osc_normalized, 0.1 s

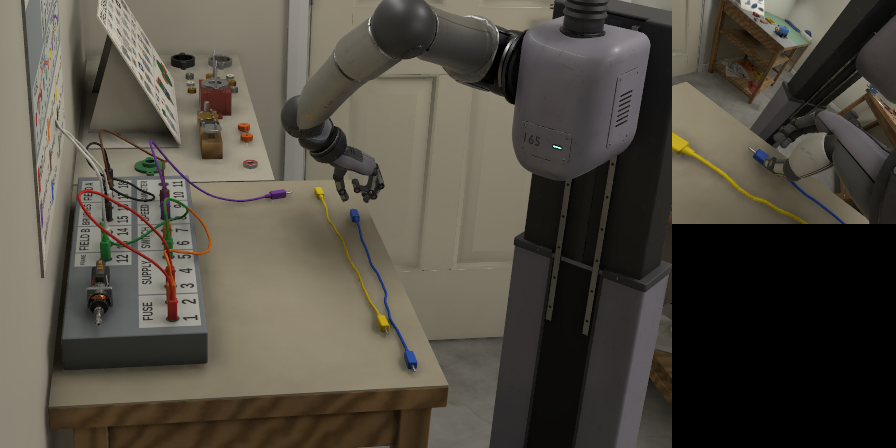R 179 -317 927, -20 -15 -97, -74 67 5, 23, tips 13 21 104, 20 57 105, 6 57 105, -8 34 55. Base. Camera 1588 753 1700, -71 -56 -42, -64 77 5

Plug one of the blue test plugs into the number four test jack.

[0.005, 0.003, -0.038, 0.000, -0.001, 0.014, 0.43, 0.000, 0.000, 0.000, 0.000, 0.000, 0.000, 0.000, 0.000, 0.000, 0.000, 0.000, 0.000, 0.000, 0.000, 0.000]
